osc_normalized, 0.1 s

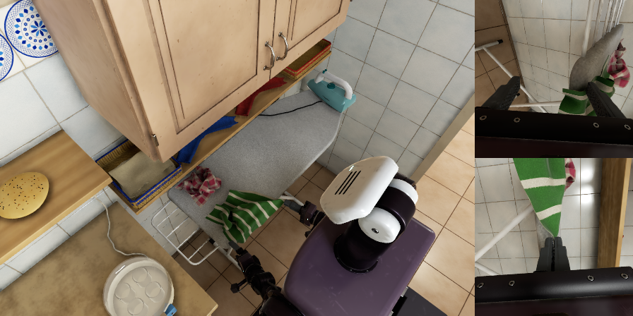R 367 -315 889, 99 14 -8, 8 1 100, 1. L 387 -21 846, 80 -20 -57, 55 -13 82, 101. Base. Camera 58 301 2140, 40 -42 -81, -73 -68 -2

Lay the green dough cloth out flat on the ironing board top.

[0.012, 0.012, -0.005, 0.000, 0.000, 0.000, 1.00, 0.014, 0.003, 0.000, 0.000, 0.000, 0.000, -0.82, 0.000, 0.000, 0.000]
